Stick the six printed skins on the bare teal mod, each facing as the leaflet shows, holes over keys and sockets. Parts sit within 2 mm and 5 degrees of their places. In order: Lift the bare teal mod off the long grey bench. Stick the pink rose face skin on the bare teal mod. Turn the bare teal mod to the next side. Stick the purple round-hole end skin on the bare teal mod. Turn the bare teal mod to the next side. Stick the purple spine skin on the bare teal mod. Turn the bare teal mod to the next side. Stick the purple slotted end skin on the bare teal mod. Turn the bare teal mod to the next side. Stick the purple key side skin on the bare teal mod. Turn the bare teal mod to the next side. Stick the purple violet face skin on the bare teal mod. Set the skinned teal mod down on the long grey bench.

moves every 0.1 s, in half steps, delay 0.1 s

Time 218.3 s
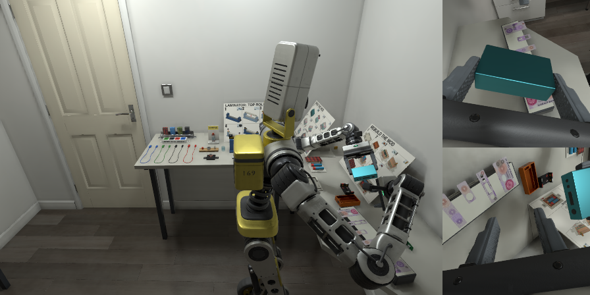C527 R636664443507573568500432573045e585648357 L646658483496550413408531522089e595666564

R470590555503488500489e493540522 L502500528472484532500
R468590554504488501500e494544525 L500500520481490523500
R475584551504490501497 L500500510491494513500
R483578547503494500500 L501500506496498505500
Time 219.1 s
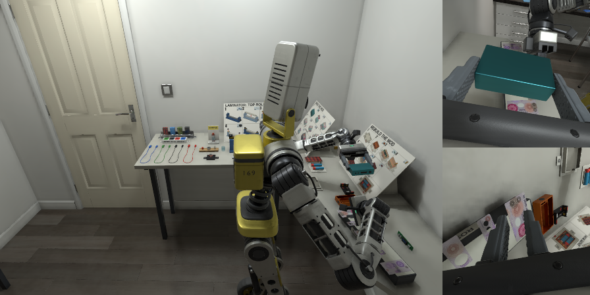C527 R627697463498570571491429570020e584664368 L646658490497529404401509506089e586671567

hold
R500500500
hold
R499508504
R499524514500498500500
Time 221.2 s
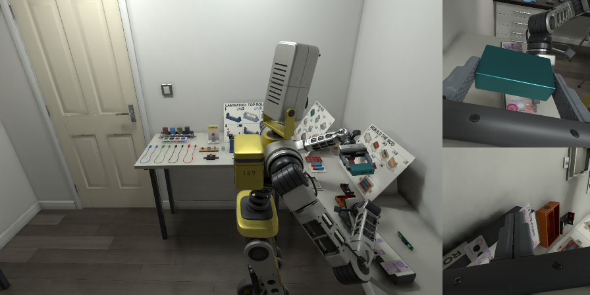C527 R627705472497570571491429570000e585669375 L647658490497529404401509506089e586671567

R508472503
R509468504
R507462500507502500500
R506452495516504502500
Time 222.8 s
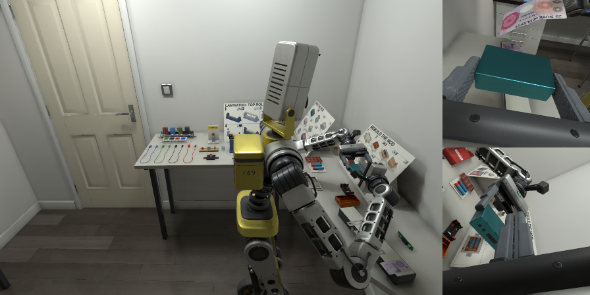C527 R635640475513502599522403499000e582668371 L647658490497529404401509506089e586670566

R505504561502500511500
R504518535501500506500
R502516514
hold
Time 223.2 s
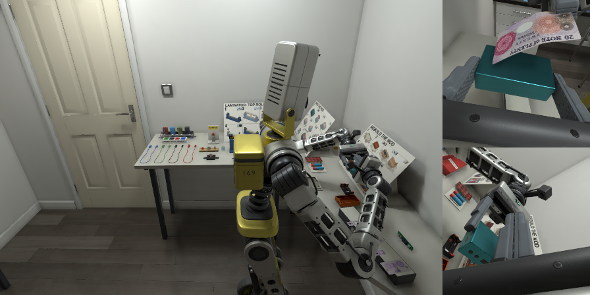C527 R637641486512501599530405497000e589669379 L647658490497529404401509506089e586671566

R500502500
hold
hold
R501502498509504504500
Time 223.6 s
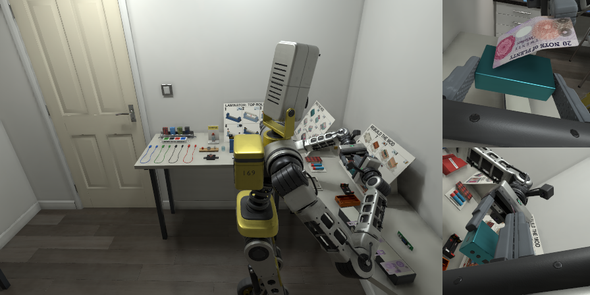C527 R637641486512501599530405497000e589669379 L647658490497529404401509506089e586671566

R504504498518506509500
R506506499520506520500
R508506499517506535500
R510506497506500549500
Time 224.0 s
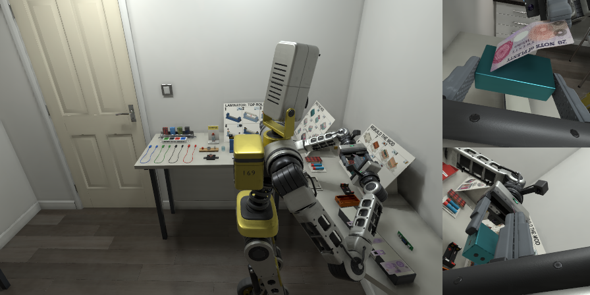C527 R638642486517491598540409485000e585673381 L647658490497529404401509506089e586671566

R508508499496494556500
R507510500491490560500
R504512501489488562500
R504514498492490561500
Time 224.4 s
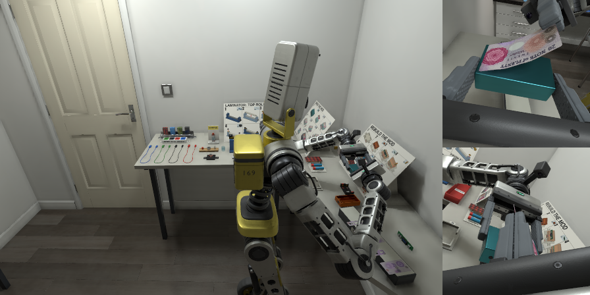C527 R639644486514500599574433489000e589669378 L647658490497529404401509506089e586671566

R504516498495494561500
R506516499496498559500e516478492
R506516502498500553500e514482495
R506512502500500540500e508490499
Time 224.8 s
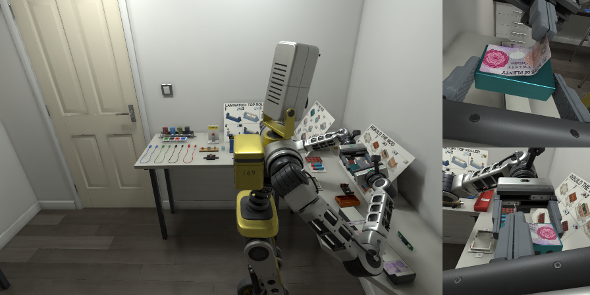C527 R641648486508509599597476494000e594663376 L647658490497529404401509506089e586671567

R504508501500500527500
hold
R502502501
R500500500500502500500
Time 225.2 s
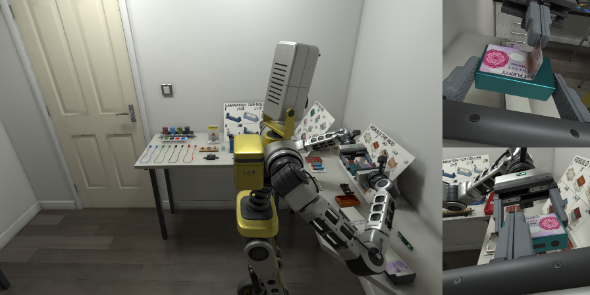C527 R641649486507509599599488494000e594662376 L647658490497529404401509506089e586671567

hold
R499500502500500500500
hold
R496496502500502497500
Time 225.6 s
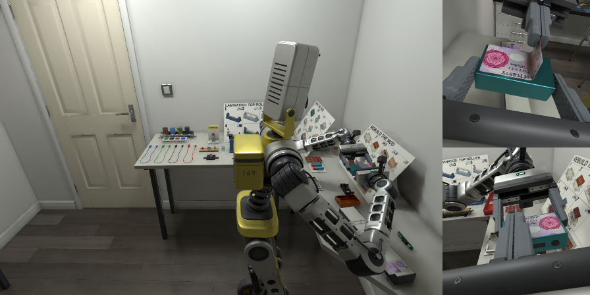C527 R641649486507509599599488494000e594662376 L647658490497529404401509506089e586671567

R494494501499504494500
R497496500500504497500
R504500501500502503500
R504502501501500506500
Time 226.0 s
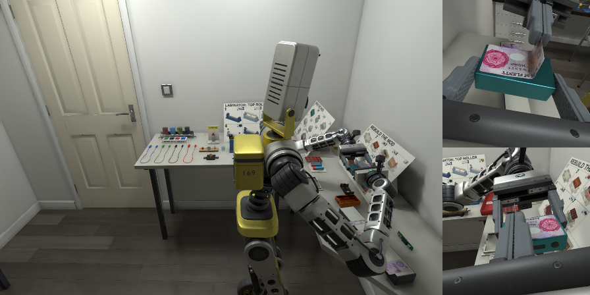C527 R641648486510510599599487491000e594661375 L647658490497529404401509506089e586671566

hold
hold
hold
R496498502499502494500
R493496502500506493500
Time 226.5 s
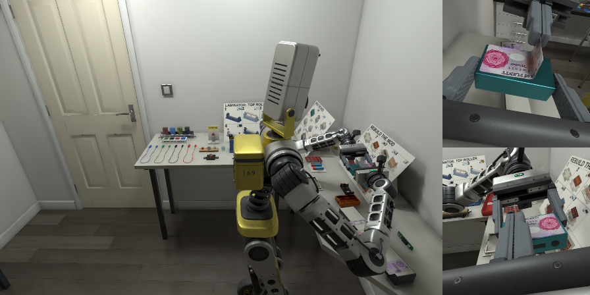C527 R641648486510509599599488491000e594661375 L647658490497529404401509506089e586671567

R496498502501504498500
R503502502501502506500
R507502500
R503500500500500503500
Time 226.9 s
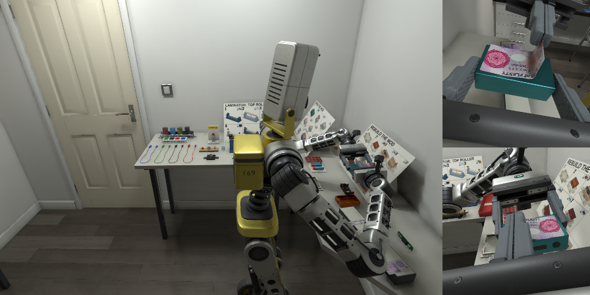C527 R641648486513509599599487488000e594661374 L647658490497529404401509506089e586671567

hold
hold
R500498500499498492500
R498492499497498480500
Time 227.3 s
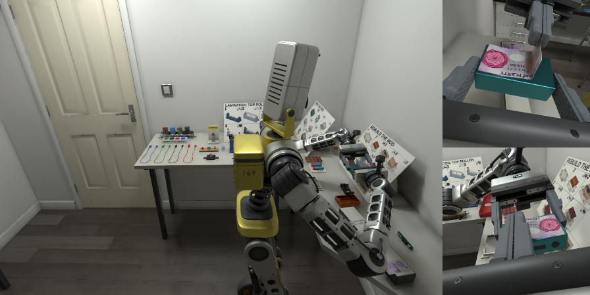C527 R641648486513509599599488488000e594661375 L647658490497529404401509506089e586671566

R496484499496496468500
R496480499495496456500
R497478500495496449500
R500476500496496445500
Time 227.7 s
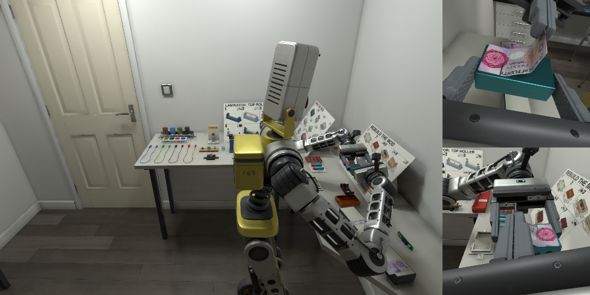C527 R641645486512509599592462492000e594661375 L646658490497529404401509506089e586671566

R502480501497498443500
R500482500501500444500
R496490499507504446500
R490496500513506448500
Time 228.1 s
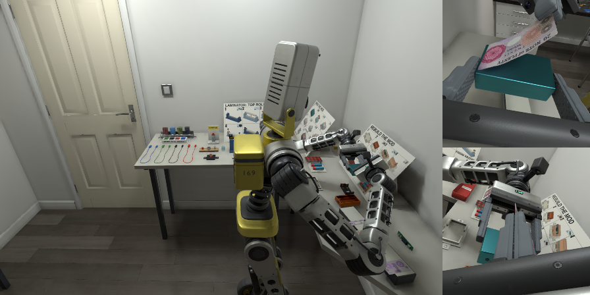C527 R641641486515505599569428493000e592664377 L647658490497529404401509506089e586671566

R487502501515506452500
R487504501516506457500
R492504501512506469500
R494502501507504480500
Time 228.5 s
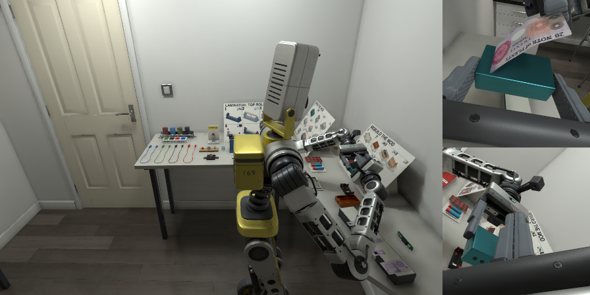C527 R638641486518488598541411482000e584675382 L647658490497529404401509506089e586671567

R498500499503502490500
hold
R500504500500500507500
R502508501498498516500
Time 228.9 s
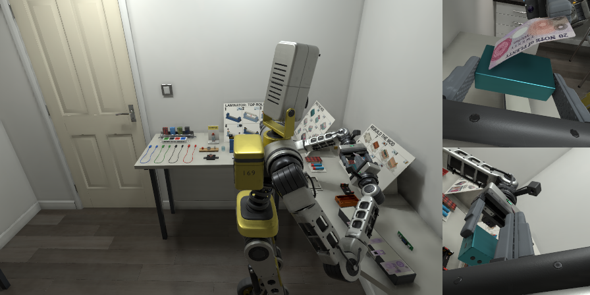C527 R638641486519485597535408479000e583676383 L647658490497529404401509506089e586671567

R506508499496494529500
R508508499492492541500
R507506500491492550500
R507508500491492553500e535454476
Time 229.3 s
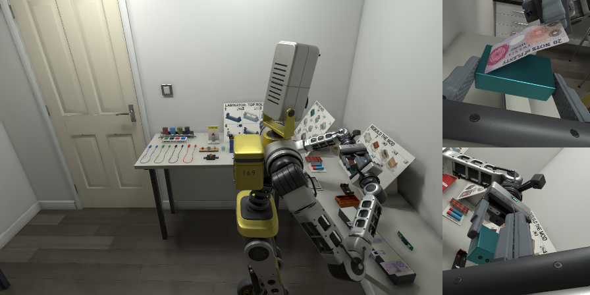C527 R639643486518492598553417484000e586672380 L647658490497529404401509506089e586671567

R504510501490490555500e531458481
R503510500491490556500
R503512500494492555500
R504516501497496555500
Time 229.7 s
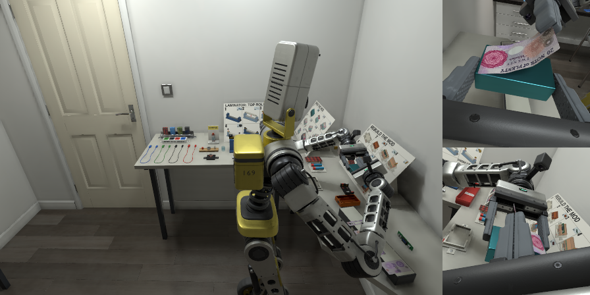C527 R640645486512504599582444493000e592664376 L647658490497529404401509506089e586671566

R506516499499500552500
R507516500500502544500
R507510500499502532500
R504506501500502520500
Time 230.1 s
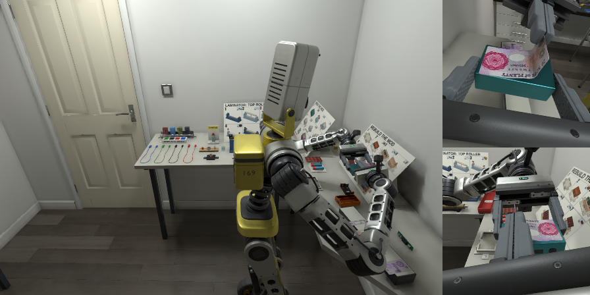C527 R641648486508509599597478494000e594661376 L647658490497529404401509506089e586671566

R500504500500500510500
R500502500499500504500
hold
hold
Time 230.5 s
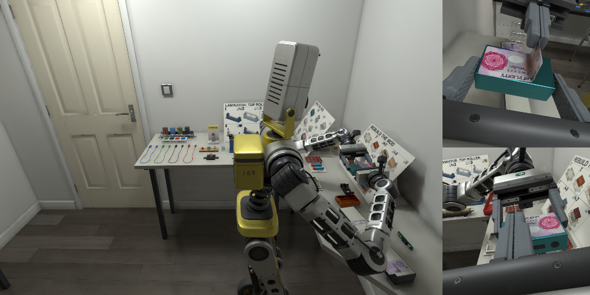C527 R642649486507509599599488494000e595661376 L647658490497529404401509506089e586671566

R498496499500500490500
R497490498498500479500
R496484499496502468500
R496478499495502456500
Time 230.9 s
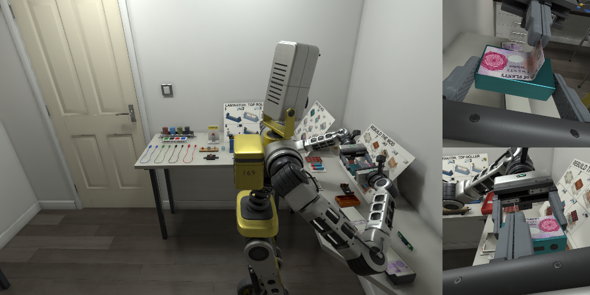C527 R641648486508509599598481494000e595661376 L647658490497529404401509506089e586671566

R497476498495500449500
R501476498496500445500
R503478500497500443500
R500480500499500444500e497504500
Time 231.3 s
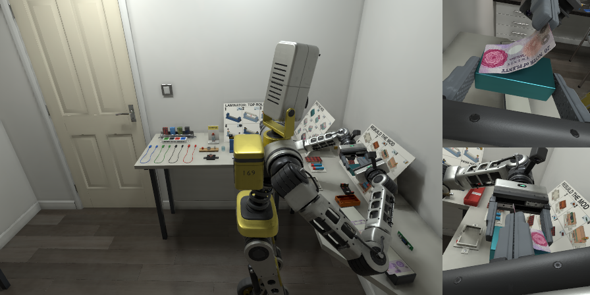C527 R641643486513509599582443495000e595660375 L647658490497529404401509506089e586671566

R494488501507504446500e480524503
R488498499516506447500e462548512
R486504499520506453500
R488502499516506457500
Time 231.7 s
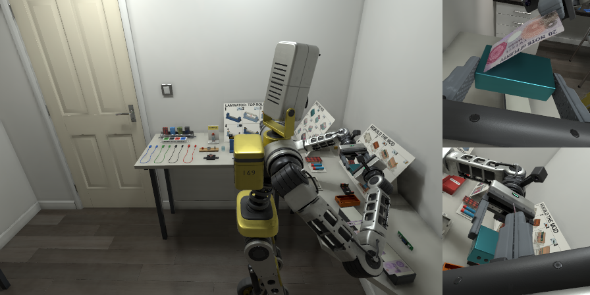C527 R640641486517499599557419489000e591665376 L647658490497529404401509506089e586670566

R493502500512504469500
R494502501508504479500
R497500500
R498500499501500498500
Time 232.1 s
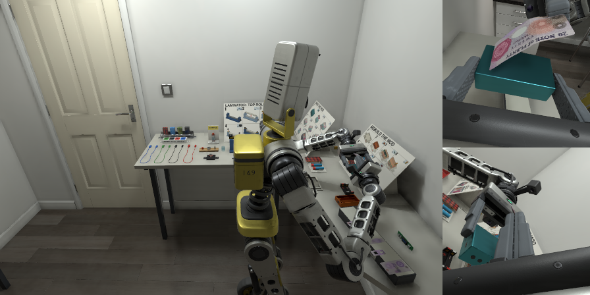C527 R638641486519485597535409479000e583675381 L647658490497529404401509506089e586670566

R501504498500498507500
R503510500498498516500
R506508502493496530500
R507506500492494541500
